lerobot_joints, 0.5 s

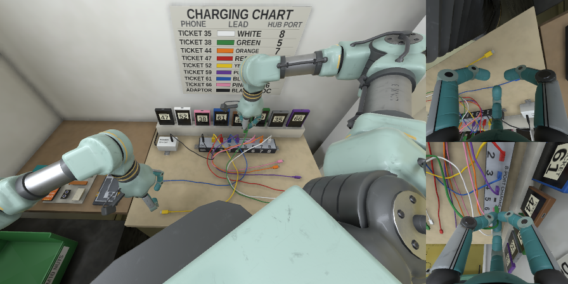R joints 115 70 -125 118 115 -94 131, 407 -408 139, 4 -10 -99, 55 -82 11, 1, tips 0 -7 146, 7 5 147, -8 5 147. L joints 71 19 -81 118 116 -116 14, 363 3 90, -6 -10 -99, 52 85 -12, 28, tips 0 22 133, 19 -11 133, -19 -11 133. Torso joints 487. Base. Head -33 50. Camera 90 -44 598, 54 -35 -77, -54 -84 0
{"right_j1.pos": 115.4, "right_j2.pos": 70.3, "right_j3.pos": -124.9, "right_j4.pos": 118.1, "right_j5.pos": 114.6, "right_j6.pos": -94.4, "right_j7.pos": 130.8, "right_grip.pos": 0, "right_thumb_x.pos": 0.0, "right_thumb_y.pos": -6.7, "right_thumb_z.pos": 146.3, "right_index_x.pos": 6.8, "right_index_y.pos": 5.3, "right_index_z.pos": 146.6, "right_middle_x.pos": -8.1, "right_middle_y.pos": 5.1, "right_middle_z.pos": 146.7, "left_j1.pos": 71.2, "left_j2.pos": 18.7, "left_j3.pos": -81.1, "left_j4.pos": 118.4, "left_j5.pos": 116.4, "left_j6.pos": -115.6, "left_j7.pos": 14.1, "left_grip.pos": 20, "left_thumb_x.pos": 0.0, "left_thumb_y.pos": 22.1, "left_thumb_z.pos": 132.8, "left_index_x.pos": 19.2, "left_index_y.pos": -10.6, "left_index_z.pos": 132.8, "left_middle_x.pos": -19.0, "left_middle_y.pos": -11.1, "left_middle_z.pos": 133.0, "t1.pos": 487.3, "forward.pos": 0.0, "left.pos": 0.0, "turn_left.pos": 0.0, "pan.pos": -32.9, "tilt.pos": 50.0}

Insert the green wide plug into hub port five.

{"right_j1.pos": 107.3, "right_j2.pos": 69.4, "right_j3.pos": -122.4, "right_j4.pos": 115.8, "right_j5.pos": 110.8, "right_j6.pos": -93.1, "right_j7.pos": 135.9, "right_grip.pos": 0, "right_thumb_x.pos": 0.0, "right_thumb_y.pos": 2.3, "right_thumb_z.pos": 141.3, "right_index_x.pos": -5.2, "right_index_y.pos": -2.7, "right_index_z.pos": 138.6, "right_middle_x.pos": 3.9, "right_middle_y.pos": -1.9, "right_middle_z.pos": 138.7, "left_j1.pos": 75.2, "left_j2.pos": 16.6, "left_j3.pos": -88.3, "left_j4.pos": 123.9, "left_j5.pos": 116.4, "left_j6.pos": -117.6, "left_j7.pos": 25.0, "left_grip.pos": 19, "left_thumb_x.pos": 0.0, "left_thumb_y.pos": 22.1, "left_thumb_z.pos": 132.9, "left_index_x.pos": 18.6, "left_index_y.pos": -10.1, "left_index_z.pos": 132.6, "left_middle_x.pos": -19.2, "left_middle_y.pos": -10.5, "left_middle_z.pos": 132.6, "t1.pos": 488.1, "forward.pos": 0.0, "left.pos": 0.0, "turn_left.pos": 0.0, "pan.pos": -32.9, "tilt.pos": 50.0}
